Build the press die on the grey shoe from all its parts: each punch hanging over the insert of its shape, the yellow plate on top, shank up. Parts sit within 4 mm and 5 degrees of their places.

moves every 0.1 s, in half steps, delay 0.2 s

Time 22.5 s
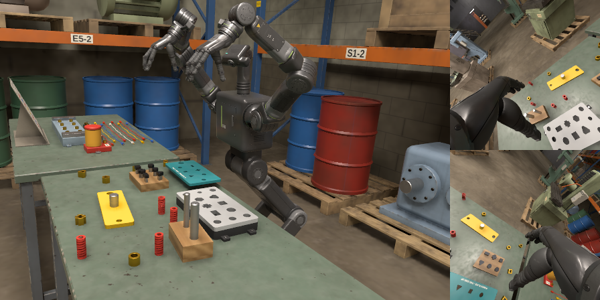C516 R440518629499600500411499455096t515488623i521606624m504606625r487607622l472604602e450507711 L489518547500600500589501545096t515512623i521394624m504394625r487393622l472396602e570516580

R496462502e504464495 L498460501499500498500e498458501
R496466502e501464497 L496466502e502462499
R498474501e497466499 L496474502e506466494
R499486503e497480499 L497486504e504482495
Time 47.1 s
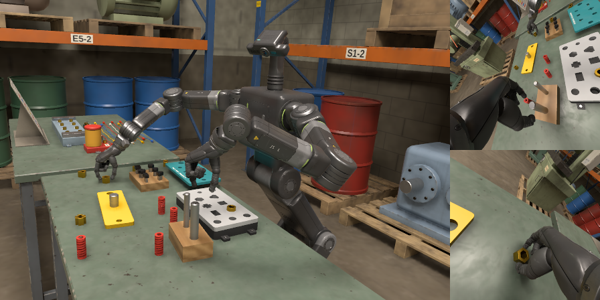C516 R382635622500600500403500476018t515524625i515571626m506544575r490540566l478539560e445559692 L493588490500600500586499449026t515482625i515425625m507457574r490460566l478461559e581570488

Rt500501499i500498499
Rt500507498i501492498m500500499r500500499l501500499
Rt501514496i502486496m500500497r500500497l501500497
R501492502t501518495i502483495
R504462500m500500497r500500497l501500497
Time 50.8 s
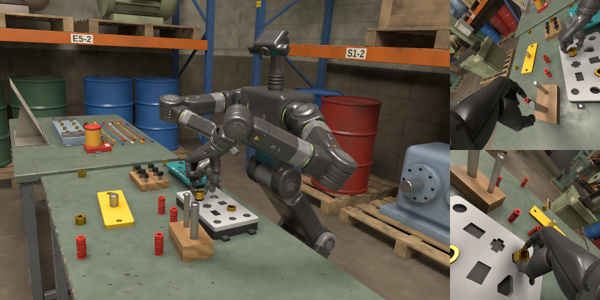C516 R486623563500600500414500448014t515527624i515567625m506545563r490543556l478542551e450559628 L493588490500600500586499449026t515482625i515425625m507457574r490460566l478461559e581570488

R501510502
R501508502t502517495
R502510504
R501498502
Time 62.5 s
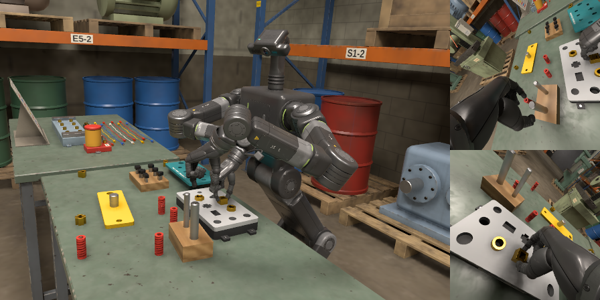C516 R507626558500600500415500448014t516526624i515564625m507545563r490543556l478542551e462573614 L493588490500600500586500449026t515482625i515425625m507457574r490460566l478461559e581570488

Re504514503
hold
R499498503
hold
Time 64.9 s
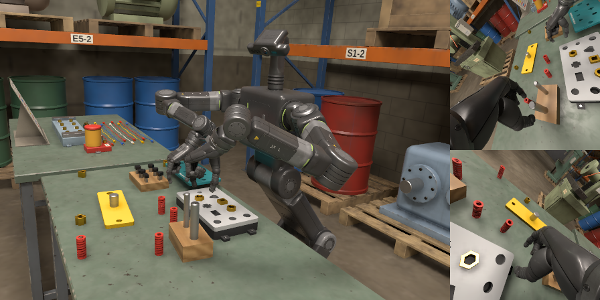C516 R462618580500600500410500457031t515515624i515578626m507543574r491539564l478539558e441557653 L493588490500600500586500449026t515482625i515425625m507457574r490460566l478461559e581570488

R384500560500508500500r500501501
R383500561500508500500
R384498560498508501500
R385498561498508501500
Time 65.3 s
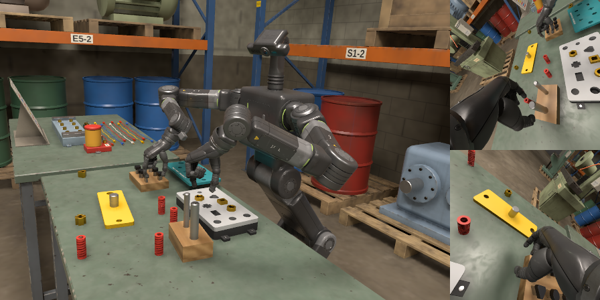C516 R437618592500600500407501462031t515515624i515578626m507543574r490540566l478539559e441554675 L493588490500600500586500449026t515482625i515425625m507457574r490460566l478461559e581570488

R385498561500508500500
R384498560501508502500
R386498559499508503500
R386498559498508501500
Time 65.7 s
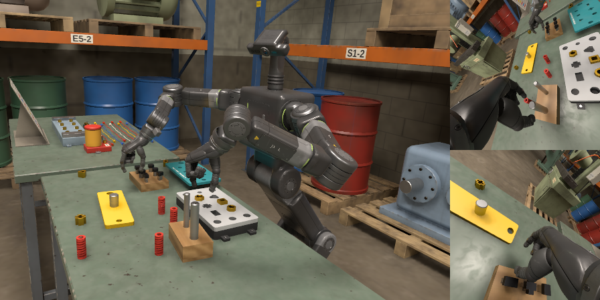C516 R413618605501600500405501468031t515515624i515578626m507543574r490540566l478539559e444554689 L493588490500600500586499449026t515482625i515425625m507457574r490460566l478461559e581570488

R386498559498508501500
R384496560501508502500
R384498560501508502500
R388498558498508501500
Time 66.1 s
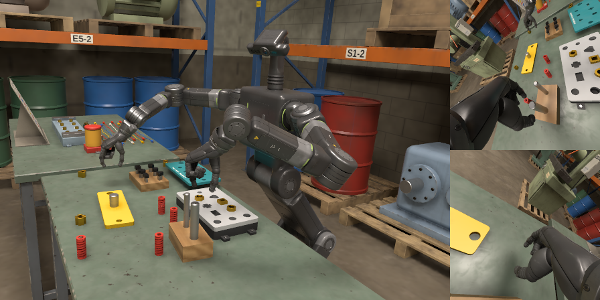C516 R385618618501600500404501474031t515515624i515578626m507543574r490540566l478539559e445554694 L493588490500600500586499449026t515482625i515425625m507457574r490460566l478461559e581570488

R386500559498508501500
R390506557501508502500
R409528546501508502500
R436552532
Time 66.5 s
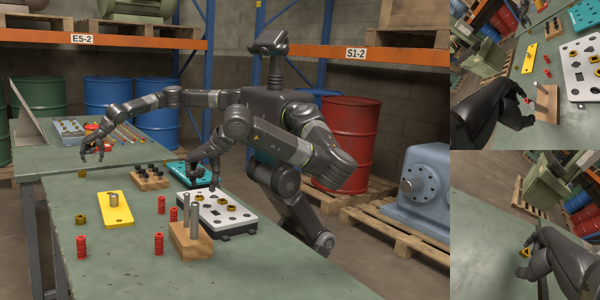C516 R363618629501600500402501479031t515515624i515578626m507543574r490540566l478539559e444556690 L493588490500600500586499449026t515482625i515425625m507457574r490460566l478461559e581570488

R466562516
R489556506
R502534499
R504512498
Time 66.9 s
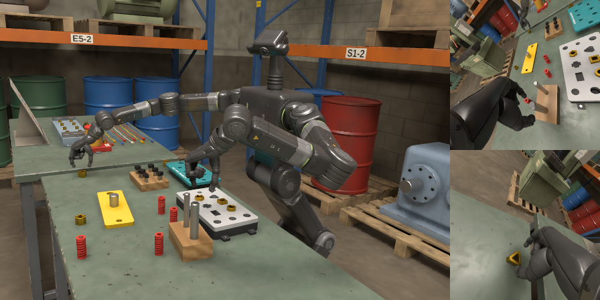C516 R351630635501600500402501481031t515515624i515578626m507543574r490540566l478539559e442564678 L493588490501600500586499449026t515482625i515425625m507457574r490460566l478461559e581570488

hold
hold
hold
hold
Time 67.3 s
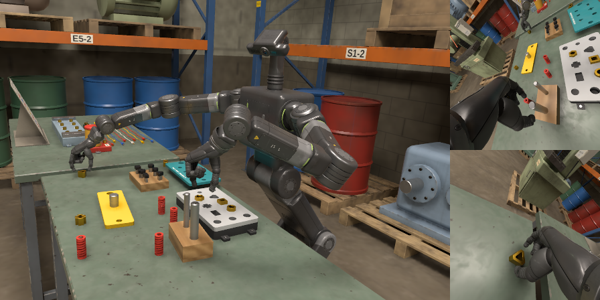C516 R351632635500600500402500481031t515515624i515578626m507543574r490540566l478539559e442565677 L493588490500600500586499449026t515482625i515425625m507457574r490460566l478461559e581570488

hold
R504498500
hold
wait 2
R502502499t500505500i500495500
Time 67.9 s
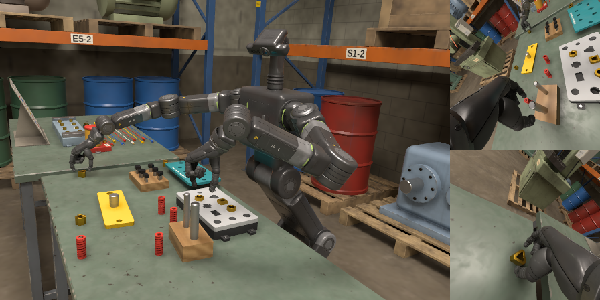C516 R352632635500600500402500481031t515515624i515578626m507543574r490540566l478539559e442565678 L493588490500600500586499449026t515482625i515425625m507457574r490460566l478461559e581570488

R502508499500498500500
R502510499t500505500i500495500
R500506500t500504500i500494500
R500502500t500504500i500494500
Rt500504500i500494500
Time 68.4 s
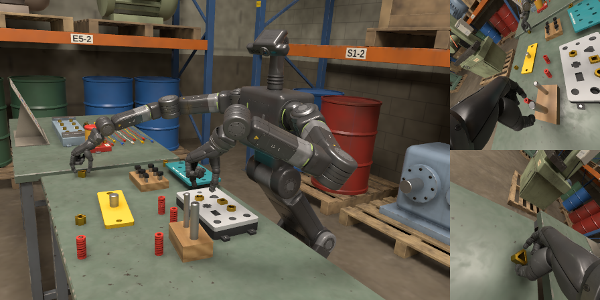C516 R351634635500600500402500480024t515519624i515574626m507543574r490540566l478539559e442566677 L493588490500600500586499449026t515482625i515425625m507457574r490460566l478461559e581570488

Rt500504500i500494500
R504498503t500501500i500496500
Rt500506499i501493498r500500499
Rt501513497i502487496m500500497r500500497l501500497
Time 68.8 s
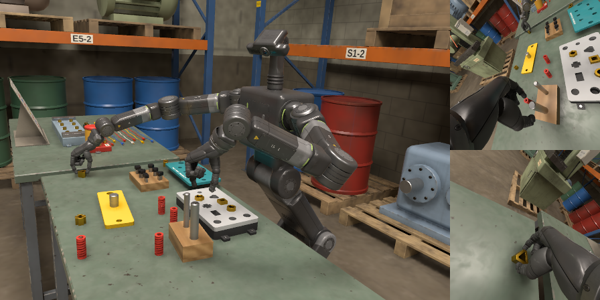C516 R351635634500600500402500480018t515523625i515568626m507543574r490540566l478539559e442566676 L493588490500600500586499449026t515482625i515425625m507457574r490460566l478461559e581570488

Rt501518495i502483494
R503492501i502484495m500500497r500500497
R503464501t501518495i502483495m500500497r500500497l501501498
R506430499i503483495m500500497l501501498
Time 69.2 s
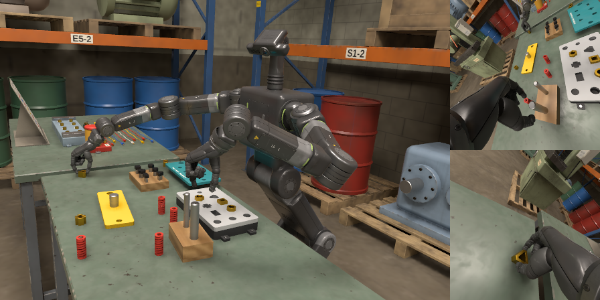C516 R351635635500600500402500480016t515524624i515566625m507543571r490540564l479539557e442566676 L493588490500600500586499449026t515482625i515425625m507457574r490460566l478461559e581570488

R519408492m500500497r500500497l500501498
R537408485500498500500m500500497r500500497l500500498
R565418474500494500500
R589436464500494500500m500500497r500501497l500501498
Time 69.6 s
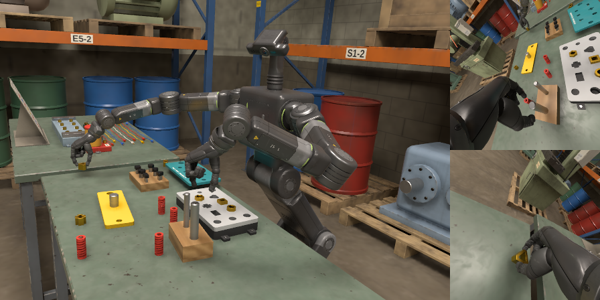C516 R353623634500600500402500480015t515524624i515566625m507543568r490540561l479540555e442560681 L493588490501600500586499449026t515482625i515425625m507457574r490460566l478461559e581570488

R606462457500494500500
R617482451499492498500
R620494449499492498500m500501498r500501499l500501499
R619498447499492498500e507492517
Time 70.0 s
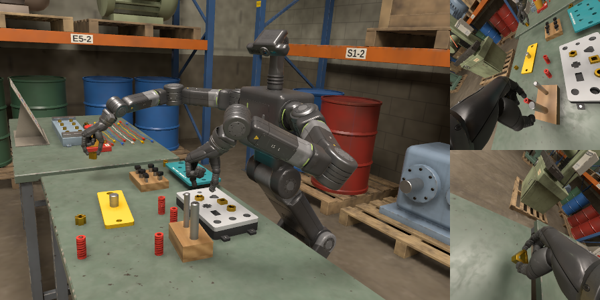C516 R370610627499600500403499477015t515524624i515566625m507543565r490541557l478541552e445552693 L493588490500600500586499449026t515482625i515425625m507457574r490460566l478461559e581570488

R620498449501492497500e502488504
R620500449501492497500m500501500r499501499
R621498447499492498500
R622502448501492497500
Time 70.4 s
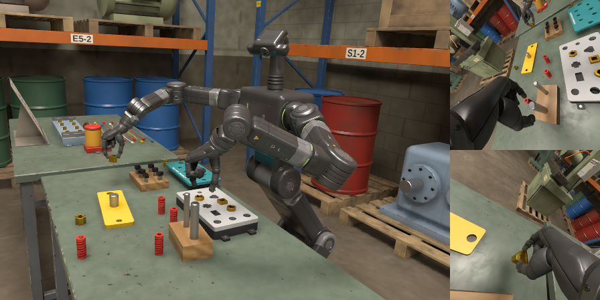C516 R397609615499600500404499471016t515524624i515566625m507544563r490542556l478542551e447550697 L493588490500600500586499449026t515482625i515425625m507457574r490460566l478461559e581569488

R622498448502492499500
R619498450500492500500
R620498449499492498500
R620498449501492497500
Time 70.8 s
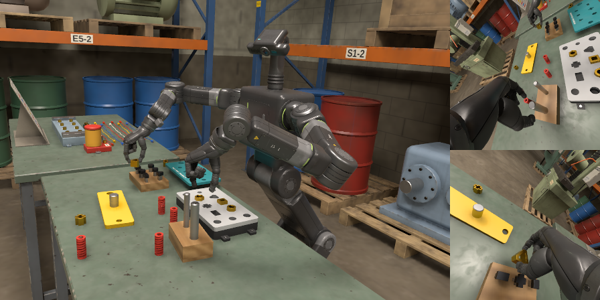C516 R420609605499600500406499466016t515524624i515566625m507545563r490542556l478542551e445551693 L493588490501600500586499449026t515482625i515425625m507457574r490460566l478461559e581570488

R619498450502492499500e482496416
R619498450500492500500e486492406
R619498452500492500500
R619498452499492498500
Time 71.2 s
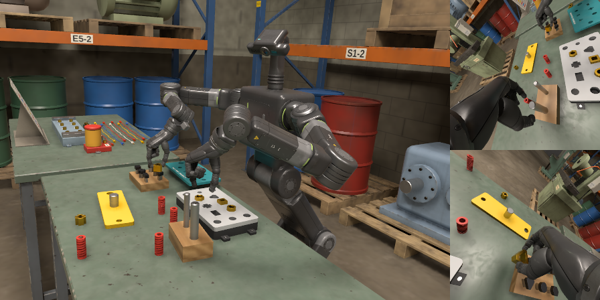C516 R445610594499600500408500461016t515524624i515566625m507545563r490542556l478542551e441551678 L493588490501600500586499449026t515482625i515425625m507457574r490460566l478461559e581569488

R619498452499492498500
R619500452502492499500
R617498451502492499500e533488367
R615500452499492498500e545480372
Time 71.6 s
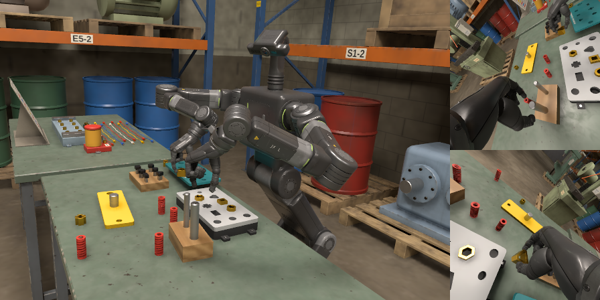C516 R470610583500600500410499456016t515524624i515566625m507545563r490542556l478542551e441551654 L493588490500600500586499449026t515482625i515425625m507457574r490460566l478461559e581570488

R597520462500494500500
R576544473500496500500t502517496r500501500
R544556485
R516554496499498498500
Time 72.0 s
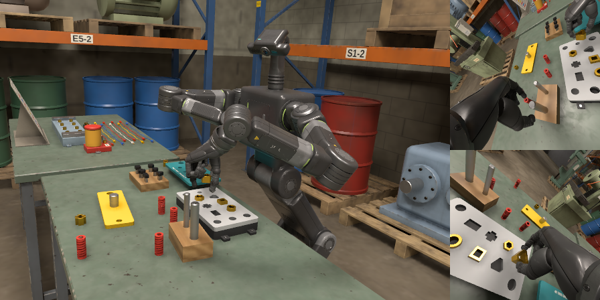C516 R495613572499600501413500451016t515524624i515566625m507545563r490542556l478542551e452552624 L493588490500600500586499449026t515482625i515425625m507457574r490460566l478461559e581569488

R501532502
hold
R501498502
hold
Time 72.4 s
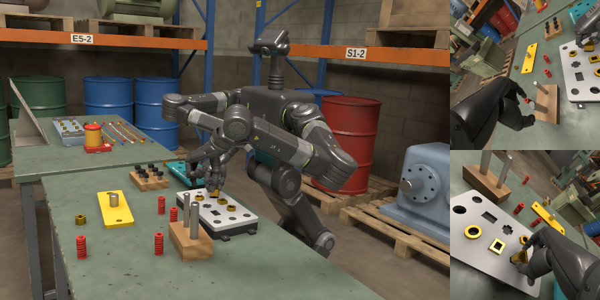C516 R499622570500600500413500450016t515524624i515566625m507545563r490543556l478542551e453557621 L493588490501600500586499449026t515482625i515425625m507457574r490460566l478461559e581570488

hold
R502500504
R502502504
R502506504
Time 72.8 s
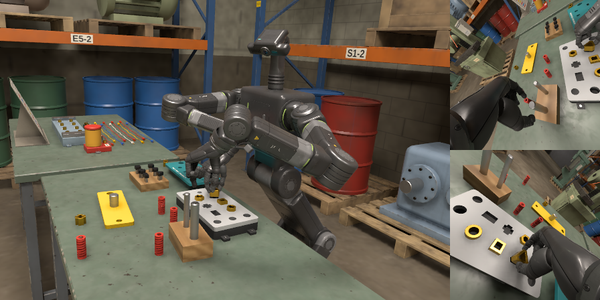C516 R499622570500600500414500450016t515524624i515566625m507545563r490543556l478542551e454557621 L493588490500600500586500449026t515482625i515425625m507457574r490460566l478461559e581570488

R499508503
R499510503
R501510502
R501508502
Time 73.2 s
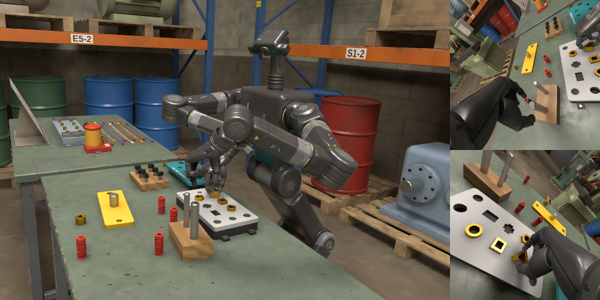C516 R499624570500600500414500450016t515524624i515566625m507545563r490543556l478542551e454558621 L493588490500600500586499449026t515482625i515425625m507457574r490460566l478461559e581570488

R501508502
R502508504
R502506504
hold
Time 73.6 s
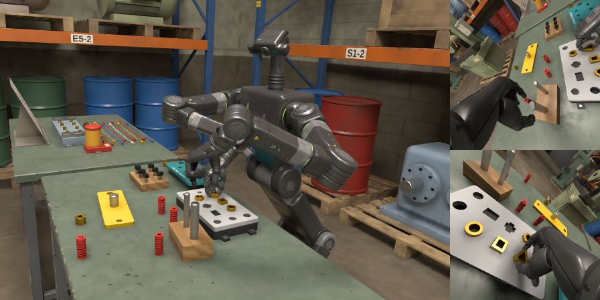C516 R499627570500600500414500450016t515524624i515566625m507545563r490543556l478542551e454560621 L493588490500600500586499449026t515482625i515425625m507457574r490460566l478461559e581570488

hold
R501500502500498500500t501511498i501490498
Rt500502500i500498500
R502498504500500500500t500499500i500501500
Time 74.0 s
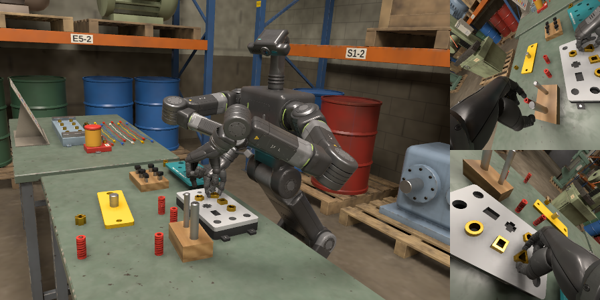C516 R499627570500600500414500450016t515524624i515566625m507545563r490543556l478542551e454560621 L493588490500600500586500449026t515482625i515425625m507457574r490460566l478461559e581570488

R500494504t500499500i500502500
R498470508500504500500t500498500i500502500
R493444517500512500500t500498500i500502500
R481450537500530500500t500497500i500505500m500499503r500499502l500499502e496460505
